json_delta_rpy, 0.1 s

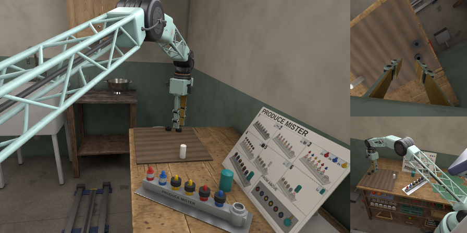R 1001 399 939, -2 -1 -100, 96 27 -2, 50. Base. Camera 114 -346 1374, 71 62 -33, 67 -74 6

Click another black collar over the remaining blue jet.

{"arm": {"position": {"x": 8.6, "y": 7.7, "z": -3.7}}}
